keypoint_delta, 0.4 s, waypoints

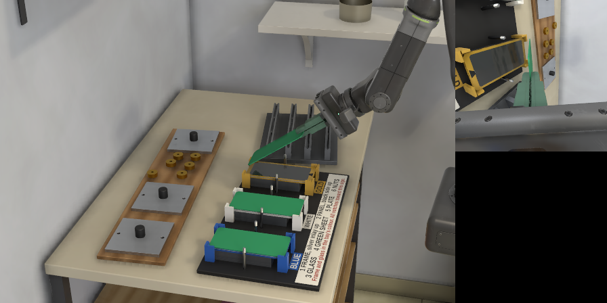R 158 790 1593, -78 59 22, -57 -81 16, 1. Base. Camera 948, -1 47 88, 100 2 0

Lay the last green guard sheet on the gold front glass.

R500501502497496500503503498
